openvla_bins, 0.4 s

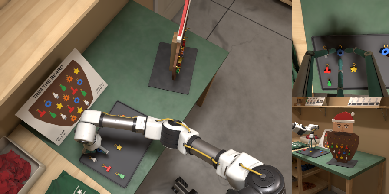R -237 261 1396, 4 38 92, 87 -47 16, 37, tips 0 -25 200, 22 13 200, -22 12 199. Base. Camera 1415, -3 -38 -93

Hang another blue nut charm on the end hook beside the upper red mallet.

129 132 137 128 128 126 39 128 132 128 124 126 128 131 126 128 128 128 128
